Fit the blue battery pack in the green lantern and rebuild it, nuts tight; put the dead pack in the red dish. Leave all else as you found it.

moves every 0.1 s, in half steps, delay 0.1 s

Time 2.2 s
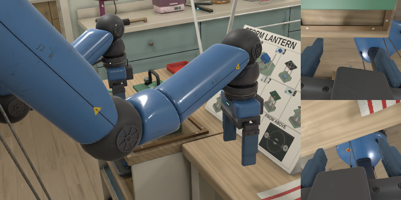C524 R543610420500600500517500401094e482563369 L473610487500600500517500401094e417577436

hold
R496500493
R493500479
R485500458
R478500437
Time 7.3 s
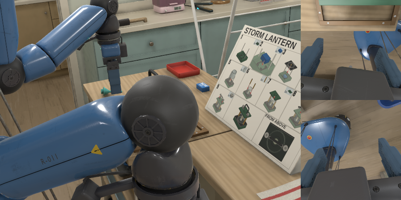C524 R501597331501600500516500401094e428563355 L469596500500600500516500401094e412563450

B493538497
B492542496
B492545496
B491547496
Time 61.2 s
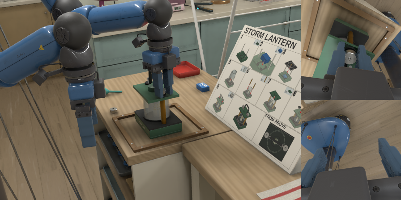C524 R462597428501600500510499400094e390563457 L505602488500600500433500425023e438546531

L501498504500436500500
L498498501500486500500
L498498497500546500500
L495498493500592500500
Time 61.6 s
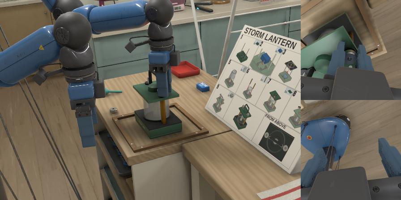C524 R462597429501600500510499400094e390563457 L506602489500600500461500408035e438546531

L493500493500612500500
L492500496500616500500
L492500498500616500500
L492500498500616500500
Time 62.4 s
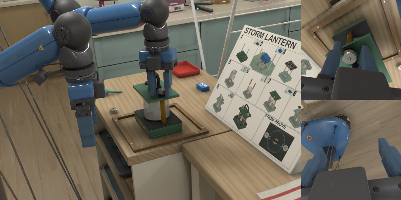C524 R462597428501600500510499400094e390563457 L503602488500600500409500542035e436547531

L503498501500454500500
L507500500500408500500
L510500500500388500500
L508500502500384500500
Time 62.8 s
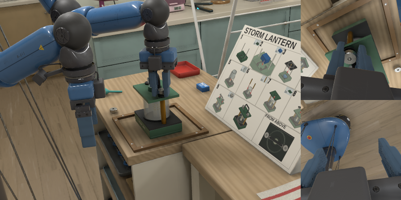C524 R462597428501600500510499400094e390563457 L503602487500600500400500506024e437546531

L508500504500384500500
L506500505500384500500
L505500507500384500500
L503500508500392500500
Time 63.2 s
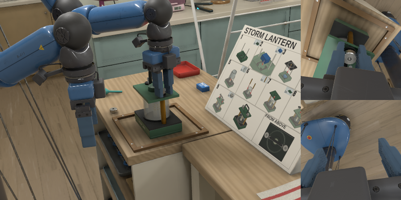C524 R462597428501600500510499400094e390563457 L505602488500600500433500426024e438546531

L501500504500434500500
L499500503500478500500
L498500501500496500500
hold
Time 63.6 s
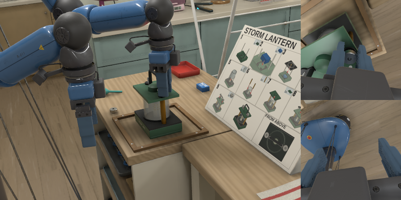C524 R462597428501600500510499400094e390563457 L506602489500600500468500405024e438546531

hold
L497500499500502500511
L497500499500510500500
L498500497500550500500
L495498493500592500500
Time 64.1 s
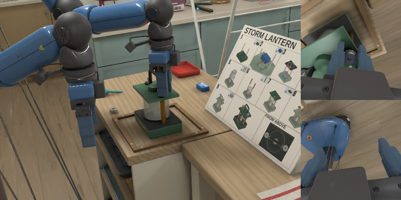C524 R462597429501600500510499400094e390563457 L506602489500600500460500408035e438546531

L494498492500610500500
L493498493500616500500
L492498496500616500500
L492500498500616500500
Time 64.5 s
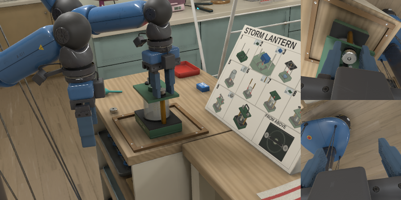C524 R462597428501600500510499400094e390563457 L504601487500600500405500469035e437546530

L491500501500616500500
L492500503500608500480
L495500503500566500500
L498500501500514500500
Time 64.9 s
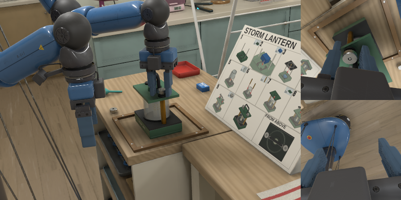C524 R462597429501600500510499400094e390563457 L503602488500600500412500547035e436547531

L503498498500454500500
L508498497500406500500
L509498499500388500500
L508498502500384500500
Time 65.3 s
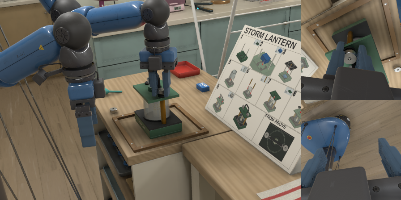C524 R462597429501600500510499400094e390563457 L503602487500600500400500505024e437546531

L508498502500384500500
L508498504500384500500
L506498505500384500500
L505498507500392500511
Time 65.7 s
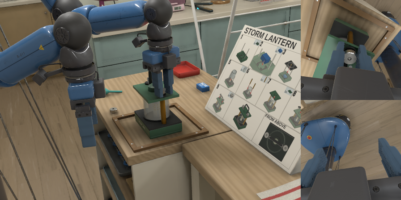C524 R462597429501600500510499400094e390563457 L505602488500600500433500426024e438546531

L502498503500434500500
L500498500500488500500
L498498497500546500500
L494500495500592500500
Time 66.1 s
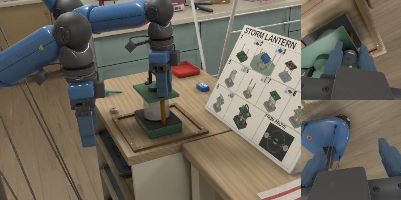C524 R462597429501600500510499400094e390563457 L506601489500600500465500406035e438546531

L493500493500612500500
L492500496502616499500
L491500497502616499500
L490500500500616500500
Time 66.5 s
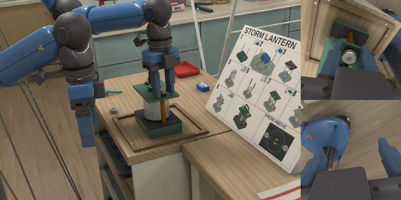C524 R462597428501600500510499400094e390563457 L504601487500600500405500468035e437546530

L491500501500616500500
L492500503500608500480
L496500501501566502500
L500498500500514500500
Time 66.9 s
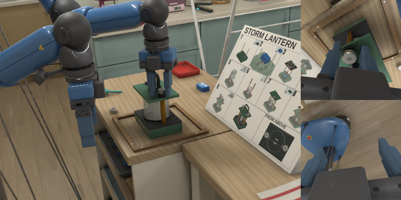C524 R462597428501600500510499400094e390563457 L502602488500600500412500547035e436547531

L504498499500454500500
L506500498500406500500
L509500499500388500500
L508500502500384500500
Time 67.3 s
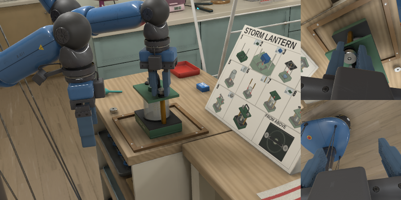C524 R462597429501600500510499400094e390563457 L503601487500600500400500505024e437546531

L508500504500384500500
L508500504500384500500
L506500505500384500500
L505500507500392500511
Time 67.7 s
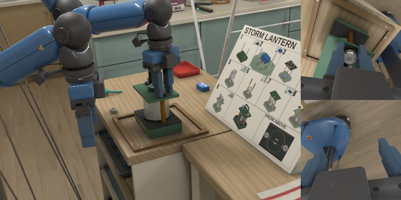C524 R462597428501600500510499400094e390563457 L505601488500600500433500426024e438545531

L501500504500434500500
L500500500500488500500
L498500497500546500500
L495500493500592500500
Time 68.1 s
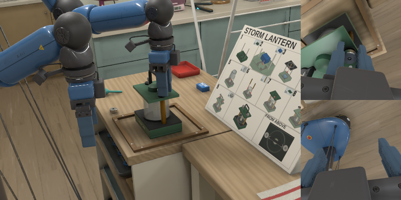C524 R462597429501600500510499400094e390563457 L506601489500600500461500408033e438546531

L493500493500612500500
L492498496500616500500
L491498497500616500500
L492500498500616500500
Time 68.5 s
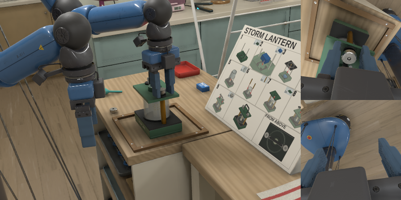C524 R462597428501600500510499400094e390563457 L504601488500600500405500468035e437546530

L491500501500616500500
L492500503500608500480
L494500502500566500500
L498500501500514500500
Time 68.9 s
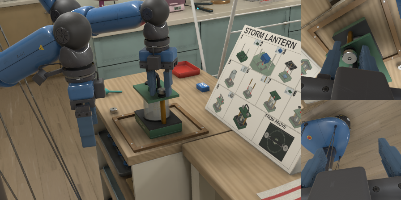C524 R462597428501600500510499400094e390563457 L502601488500600500412500547035e435547531

L504498499500454500500
L508498497500406500500
L509498499500388500500
L508498502500384500500
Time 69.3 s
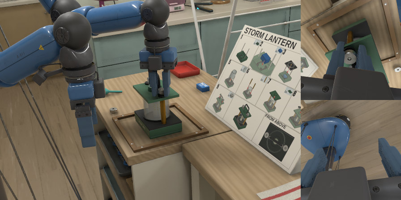C524 R462597428501600500510499400094e390563457 L503601487500600500400500505024e436546531

L508498504500384500500
L508498504500384500500
L505498507500384500500
L505498507500392500511
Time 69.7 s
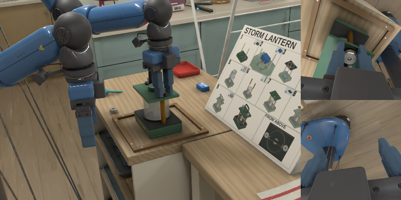C524 R462597428501600500510499400094e390563457 L505601488500600500425500433024e437546531

L501498504500434500500
L498498501500488500500
L498498497500546500500
L495498493500592500500
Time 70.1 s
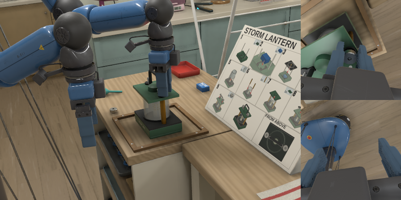C524 R462597428501600500510499400094e390563457 L506601489500600500461500408035e438546531

L493500493500612500500
L491500494500616500500
L491500497500616500500
L492500498500616500500
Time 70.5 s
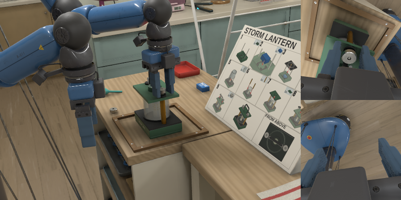C524 R462597428501600500510499400094e390563457 L504601487500600500405500468035e437546531

L491500501500616500500
L492500503500608500480
L495500503500566500500
L498500501500512500500
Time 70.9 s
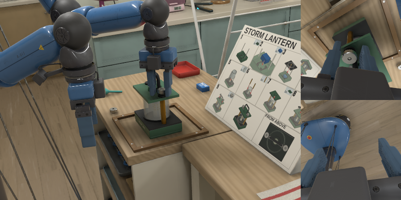C524 R462597428501600500510499400094e390563457 L502601488500600500412500547035e435547531

L504498499500452500500
L508498497500408500500
L509498499500390500500
L508498502500384500500
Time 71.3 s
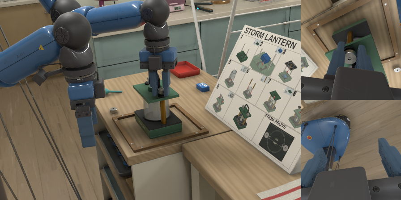C524 R462597428501600500510499400094e390563457 L503601487500600500400500505023e436546531

L508498504500384500500
L508498504500384500500
L506498505500384500500
L505498507500392500500
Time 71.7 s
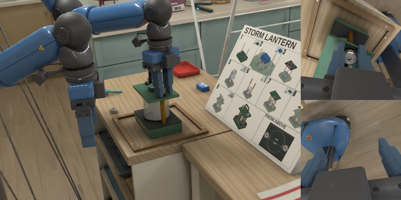C524 R462597428501600500510499400094e390563457 L505601488500600500433500426023e438546531

L501498504500434500500
L501498502500478500500
L500498500
hold
